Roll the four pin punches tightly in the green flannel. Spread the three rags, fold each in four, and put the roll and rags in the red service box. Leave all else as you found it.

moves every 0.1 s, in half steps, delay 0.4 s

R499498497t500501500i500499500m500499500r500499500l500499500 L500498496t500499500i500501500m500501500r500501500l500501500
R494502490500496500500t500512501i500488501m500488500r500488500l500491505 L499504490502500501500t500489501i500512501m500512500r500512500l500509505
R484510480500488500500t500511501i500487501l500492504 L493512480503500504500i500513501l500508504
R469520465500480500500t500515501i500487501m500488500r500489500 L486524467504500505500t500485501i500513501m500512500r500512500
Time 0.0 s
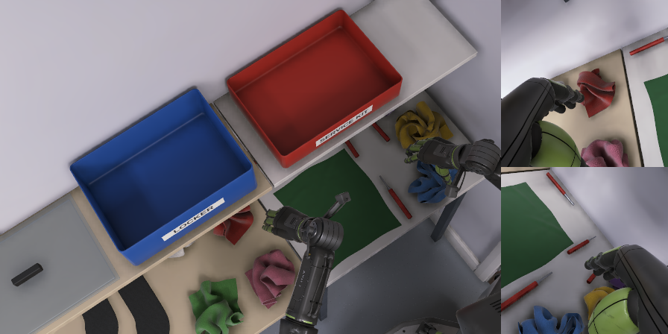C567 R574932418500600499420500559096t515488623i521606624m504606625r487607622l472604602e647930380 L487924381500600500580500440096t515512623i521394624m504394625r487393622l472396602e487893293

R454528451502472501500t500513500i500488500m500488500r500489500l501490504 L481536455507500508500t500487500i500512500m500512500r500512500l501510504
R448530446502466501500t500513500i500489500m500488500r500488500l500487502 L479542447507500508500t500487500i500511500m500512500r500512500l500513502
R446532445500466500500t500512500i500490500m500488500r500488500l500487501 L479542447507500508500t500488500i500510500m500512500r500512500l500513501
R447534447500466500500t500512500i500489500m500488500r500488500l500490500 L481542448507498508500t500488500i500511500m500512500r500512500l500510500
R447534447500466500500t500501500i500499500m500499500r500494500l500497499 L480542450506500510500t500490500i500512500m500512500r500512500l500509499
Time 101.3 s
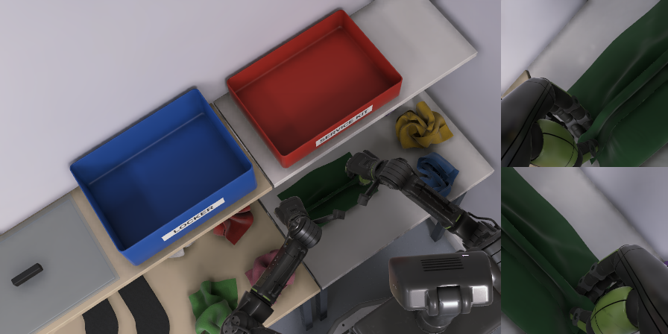C567 R531978431500600500430500571013t515533624i521562626m504561625r487560622l472561610e609954376 L488977404500600499536499407012t515466624i521440625m504439625r488441622l472438609e454930317

R501498498
hold
R501492498 L501494498
R501484498 L501484498
R500478500 L500478500
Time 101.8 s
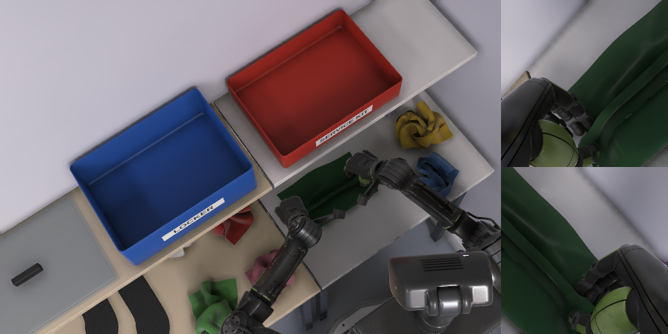C567 R531978431500600500429500571016t515531624i521562625m504562625r487563622l473564610e609954376 L489977404500600499536499407016t515469624i521438625m504438625r487437622l473436609e454930317

R500478500 L500476500
R500476500 L501476498502500501500e493488505
R500476500 L503476499
R500476500 L500478500
R501478498 L502478501
R501482498 L500482500
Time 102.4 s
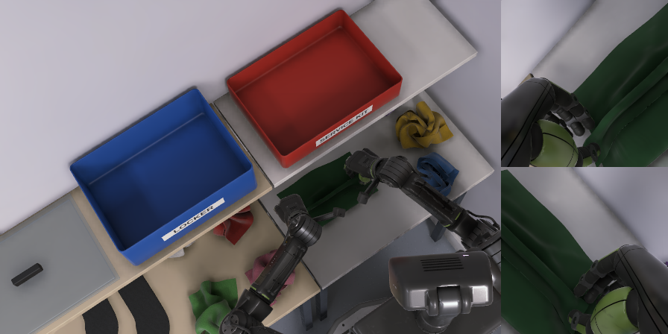C567 R531975431500600500429500571016t515531624i521562625m504562625r487563622l473564610e608953377 L488974404500600499536499407016t515469624i521438625m504438625r487437622l473436609e454929318

L501490498
hold
hold
R512492502502494501500t500494500i500506500m500506500r500506500l500507500 L505494498500498500500t500506500i500494500m500494500r500494500l500493500
R528488507502486501500t500482500i500518500m500518500r501514500l500515500 L514492499500494500500t500518500i500482500m500484500r501486500l500487501
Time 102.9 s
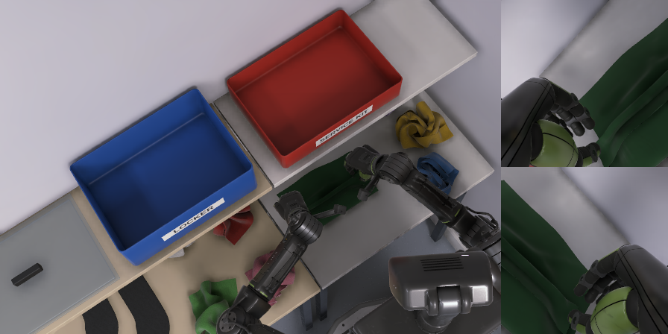C567 R531969431500600500429500571016t515531624i521562625m504562625r487563622l473564610e607952379 L489968405500600500536500407016t515469624i521438625m504438625r487437622l473436609e452927319

R547482510500476500500t500478500i500522500m500519500r500520500l499519500 L523490499503492499500t500529500i500471500m500471500r500471500l499473499
R558478514500470500500i500517500m500517500l501514500 L531492501500492500500t500527500i500473500m500475500r500475500l499477498
R562478516500468500500r500511499 L535494503500490500500m500483500r500482499l500485497
R560480515500466500500l501504499 L534496505500490500500i500494500
R554480514500466500500l500503499 L532498504500492500500m500497500
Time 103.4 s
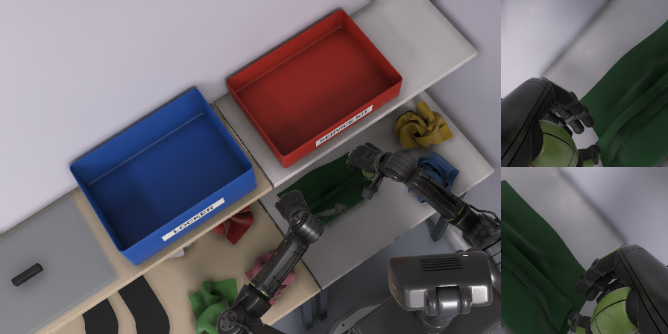C567 R534967432500600501426499567028t515525624i521568625m504569625r487568622l472571610e610951380 L490967405500600500538500407028t515474625i521432625m504432625r487432622l473430609e453927320

R546482512500468500500 L529498505500492500500r500499500
R538488510498468499500 L531498506500490500500
R530490508498468499500 L531498506500492500500
R527490508500468500500e512482516 L531500506500492500500e526502524
R523492508502470501500 L531500506500492500500e526500524
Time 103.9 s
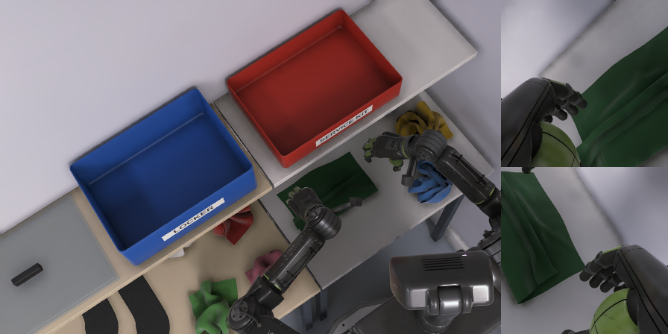C567 R548963437500600501410499544062t515508624i521585625m504585625r488586621l473586609e626944386 L498965406500600500545500411081t515501625i521405626m504406626r488406621l472407607e460930326

R516494504500474500500 L525498505500494500500
R512496502501482498500 L517500503500496500500
R506496501501490498500 L509500500
hold
hold
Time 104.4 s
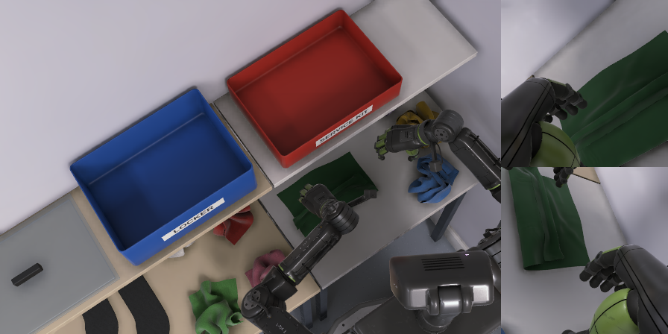C567 R558960440499600500401499513062t515508624i521585625m504585625r488586621l473588609e632938391 L508966409500600500553500415081t515502625i521405626m504405626r488405621l472406607e467931332

hold
hold
hold
R498498495
hold
hold
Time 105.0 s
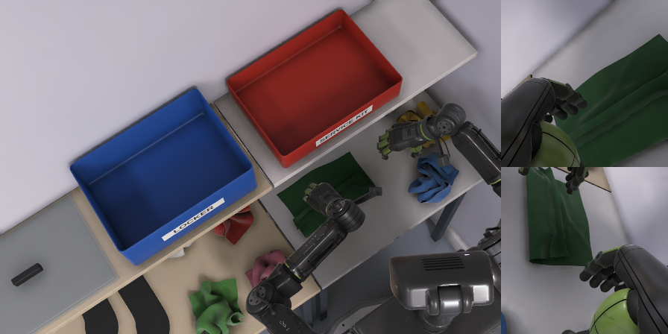C567 R560960441500600500400500503062t515508624i521585625m504585625r488586621l473588609e632936393 L510966409500600500554500416081t515502625i521405626m504405626r488405621l472406607e470931334

R499498497
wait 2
L499500497t500496500i500504500m500505500r500505500l500504502
L500504496
L500508496t500496500i500504500r500505500
L502510497t500496500i500504500m500504500r500504500
L502510497501498498500t500500499i500499500m500500499
L500508496t500492500i500503500m500502499
L499508497t500499500i500499500
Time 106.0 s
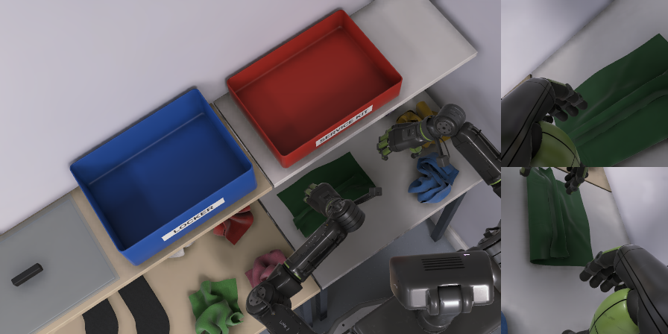C567 R560960441500600500400500504062t515508624i521585625m504585625r488586621l473588609e632937392 L510967409500600500554500416075t515499625i521408626m504409626r488409621l472409608e470932334

L499510497t500488500i500506500m500504500
L502510497t500501500i500501500m500501501
L500508496502500501500i500501500
L499508497
L499508497
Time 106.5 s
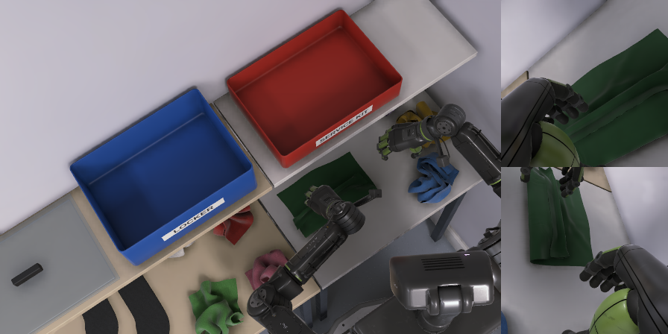C567 R560960441500600500400500504062t515508624i521585625m504585625r488586621l473588609e632937392 L510970409501600500555500416066t515493624i521411626m504412625r488412621l472410609e470933333

L500508496
L500508496
L499508497
L501508498
L501506498
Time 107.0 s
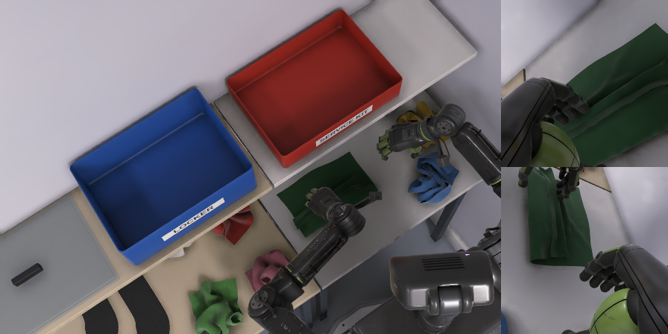C567 R560960441500600500400500504062t515508624i521585625m504585625r488586621l473588609e632937392 L510973409500600501555501416066t515493624i521413626m504413626r488412621l472410609e471934332

L499506497
L499506497
L499506497
L499506497
L499506497
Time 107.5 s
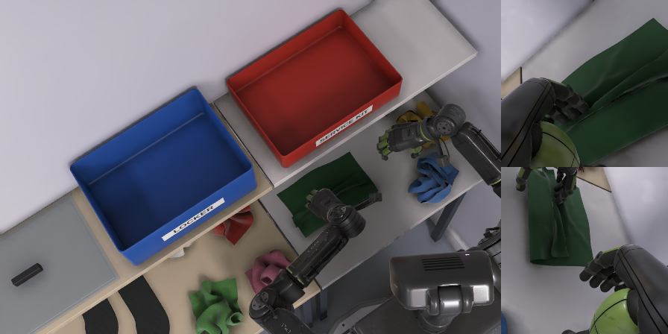C567 R560960441500600500400500504062t515508624i521585625m504585625r488586621l473588609e632937392 L511975409500600501555501416066t515493624i521412626m504412626r488412621l472410609e471935331

hold
L499498497
hold
hold
hold
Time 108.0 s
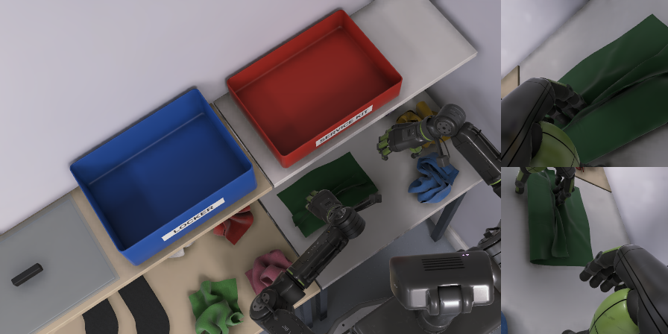C567 R560960441500600500400500504062t515508624i521585625m504585625r488586621l473588609e632937392 L510977409500600501555501416066t515493624i521412626m504413625r488412621l472410609e471936330

hold
Lm500499500
Lt500489500i500509500m500511500r500511500l500510500
Lt500488500i500511500m500512500r500512500l500512500
Lt500489500i500511500m500512500r500512500l500511500
Lt500490500i500512500m500513500r500512500l500510500
Lt500501500i500513500m500500499r500512500l500511500
Li500507499m500502499r500507500l500503500
Lt500490499m500503499r500502499l500500499
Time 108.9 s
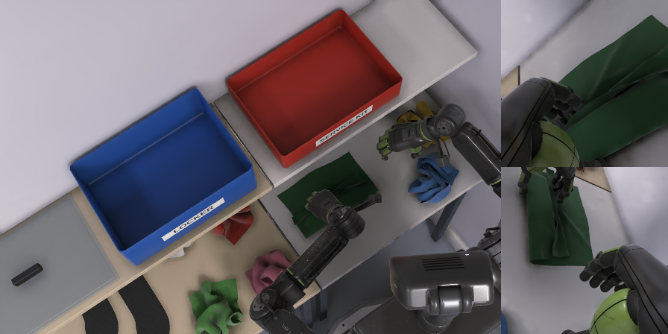C567 R560960441500600500400500504062t515508624i521585625m504585625r488586621l473588609e632937392 L510977409500600501555501416052t515486625i521419626m504419626r488420622l473419610e471936330

Lt500479498i499507498m500506499r500503499l500498500
Lt501472496i499511498m500507499r500504499
Lr500503499
hold
Lt501473495i500513497m500507498l500501500
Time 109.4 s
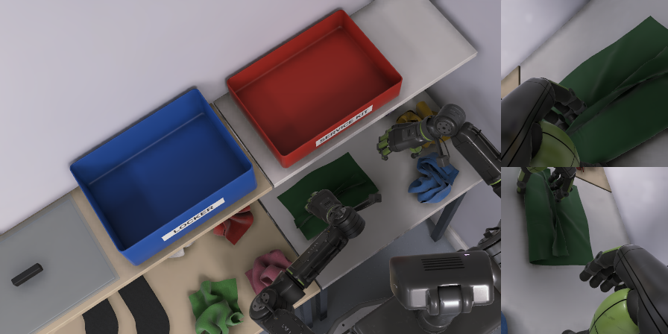C567 R560960441500600500400500504062t515508624i521585625m504585625r488586621l473588609e632937392 L510977409500600501555501416052t516492625i521426626m504424625r487429622l472429609e471935330

hold
hold
hold
Lr501502500
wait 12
L498498499495500497500t501469494i500516497m501508498r500503499
L497498501490500494500t502458489i500522495m501512497r500505499
L499496502489500491500t503456487i499523494
L500496500489500491500i499523494
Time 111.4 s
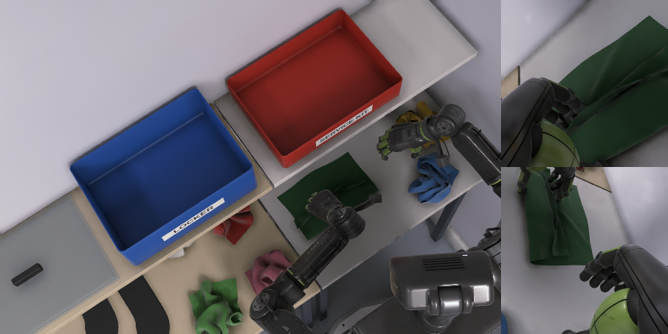C567 R560960441500600500400500504062t515508624i521585625m504585625r488586621l473588609e632937392 L510977408500600501555501416049t516489625i521425625m504425625r488428622l472429609e471936330

L499498497488500493500t503456487i499524494m500513497l500501500
L498510495486500492500t502467490i500520495m500512497r500503500l500504500
L497508501488500493500t501487496i500509498m500507500l500508500
L496508500486500492500t500494499i500507499m500504501l500508500
L496506500488500493500t500498500i500504500m500503501l501506500
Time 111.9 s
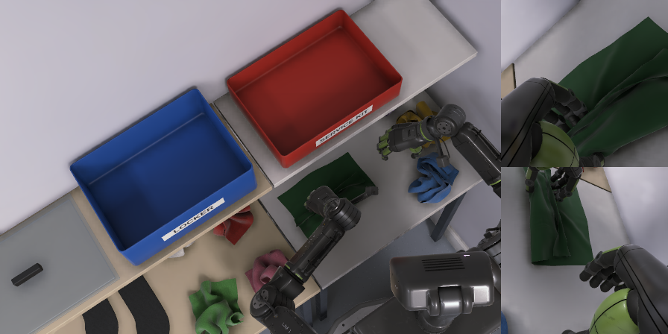C567 R560960441500600500400500504062t515508624i521585625m504585625r488586621l473588609e632936392 L510975409505600494554492416038t516480624i520428625m504427625r488431621l472429609e472934333

L497504496488500493500t500495499i500506500m500502501r500500501l501505500
L497504496488500493500t501492498i500506499m500503501l500504500
L498502499489500491500t501490497i500507498r500501500l500504500
L498502499489500491500t501487496i500508498m500504500r500501500l500503500
L498500499489500491500t500493498i500506499m500502500l500503500
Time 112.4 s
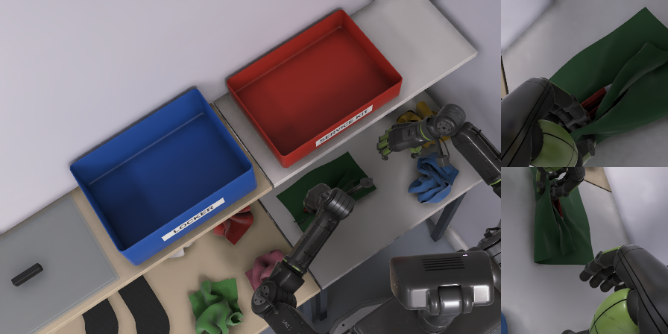C567 R560960441500600500400500504062t515508624i521585625m504585625r488586621l473588609e632937393 L510975409511598482553479418000t516459619i520444622m504443622r488436620l472438609e473932335

Lt500497500i500504500r500499501l500503500
Lt499499501m500501501l500503500
Lt499501501i500502500
Lt499502501i500501500l500502500
Ll500502500
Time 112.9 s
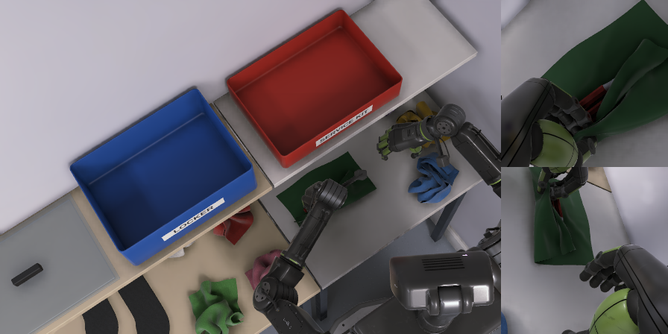C567 R560960441500600500400500504062t515508624i521585625m504585625r488586621l473588609e632937392 L510974410519594472551466421000t517460621i521446624m504445624r488437620l472444610e474931338

Lt500502501
Li500500501
Lt500502501i500499501
L500498496t500504500i500495501m500496501r500497501l499495500
L501496494502500501500t500508500i500488500m500489501r500494501l499490500
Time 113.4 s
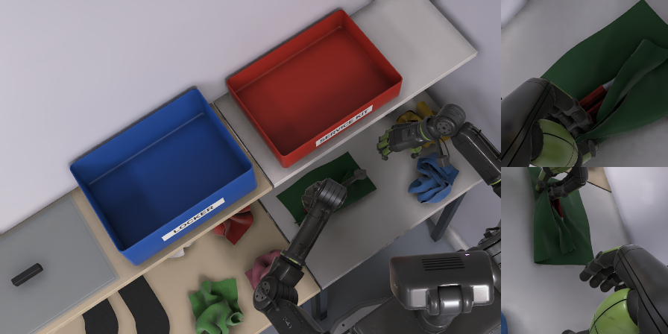C567 R560960441500600500400500504062t515508624i521585625m504585625r488586621l473588609e632937392 L510974410519594472551466421001t515463623i521447624m504446624r488438621l472448610e474931338

L501494494503500502500t500511500i500484500m500485500r500493501l500482500
L500494496505500503500i500485501m500486501r500493500l501485500
L500496496505500503500i500488501m500488501l501490500
L500496496503500504500i500491500m500491501r500498500l501495499
L500494496503500504500i500493500
L500494496503500502500i500495500r500501500
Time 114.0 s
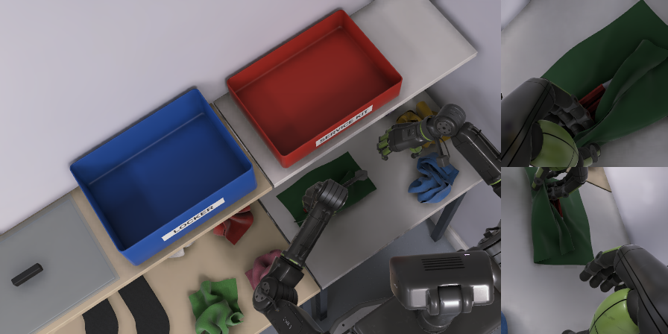C567 R560960441500600500400500504062t515508624i521585625m504585625r488586621l473588609e632937392 L510974409518594472551467421017t515471624i521439625m504439624r488433622l471438610e474931337

L499496497503500502500i500497501m500499501
Li500499501m500503501
Lm500504500
Li500500501
hold
